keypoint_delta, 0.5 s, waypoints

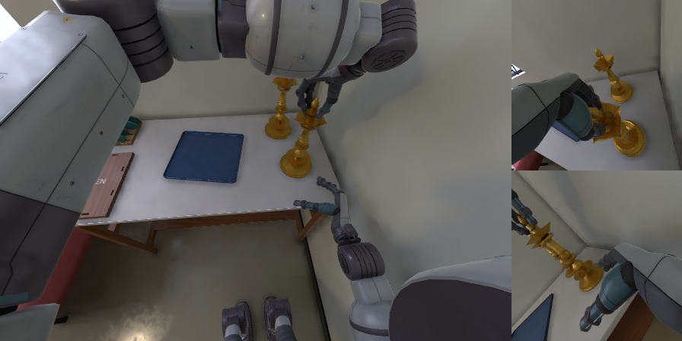R 201 561 290, -66 35 66, 73 8 68, 119, tips 21 -14 152, 30 130 154, 6 130 155. L 188 342 477, 1 100 0, 59 -1 -80, 34, tips 21 -31 154, 34 -85 154, 9 -85 154. Camera 650, 0 82 57, 100 0 0

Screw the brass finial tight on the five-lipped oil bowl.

R500500500500500499500500499t500500500i500500500m500500500 L502499502516502516476500483t500500500i500500500m500500500
